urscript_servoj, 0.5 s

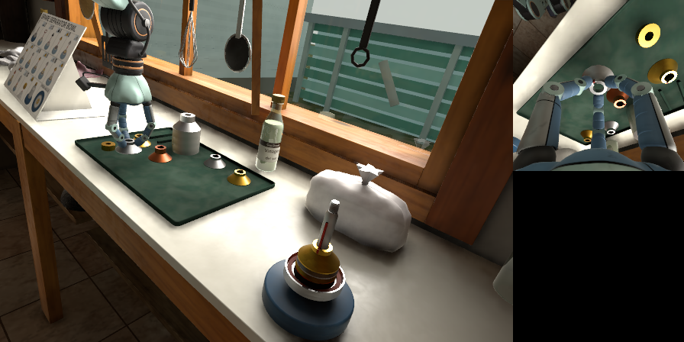R joints -44 18 116 -8 41 0, 300 297 66, 0 0 -100, 64 77 0, 23, tips 0 -19 147, 17 10 147, -17 10 146. Torso joints 280. Base. Camera 326 -442 351, 34 84 -41, 94 -30 16
servoj([-0.7662, 0.3128, 2.0171, -0.1427, 0.7200, -0.0074])
rq_move(214)
set_thumb([0.000, -0.019, 0.147])
set_index([0.017, 0.010, 0.147])
set_middle([-0.017, 0.010, 0.146])
set_torso([0.280])
set_base([0.000, 0.000, 0.0000])

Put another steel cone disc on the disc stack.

servoj([-0.5778, 0.0467, 2.1761, -0.1449, 0.5803, -0.2407])
rq_move(241)
set_thumb([0.000, -0.014, 0.144])
set_index([0.009, 0.005, 0.143])
set_middle([-0.010, 0.006, 0.143])
